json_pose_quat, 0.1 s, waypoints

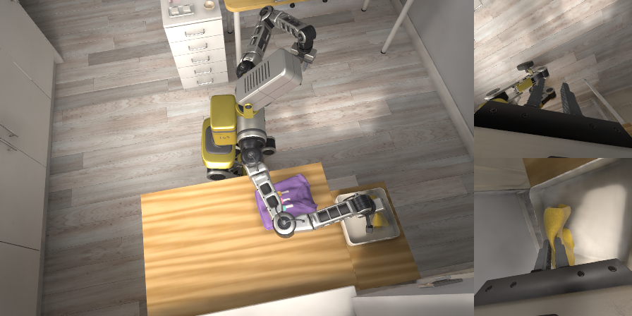R 552 -426 116, 56 8 -82, -81 -14 -57, 9. L 301 264 202, 0 0 -100, 87 -50 0, 32. Base. Camera 20 -754 1459, -3 40 -91, 100 -3 -4
{"right": {"position": [0.552, -0.426, 0.116], "rotation": [0.223, -0.728, 0.619, -0.195], "gripper": 0.009}, "left": {"position": [0.301, 0.264, 0.202], "rotation": [0.001, -0.865, -0.502, 0.002], "gripper": 0.032}, "base": [0.000, 0.000, 0.000]}

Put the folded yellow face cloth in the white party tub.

{"right": {"position": [0.544, -0.428, 0.110], "rotation": [0.228, -0.729, 0.616, -0.193], "gripper": 0.006}}
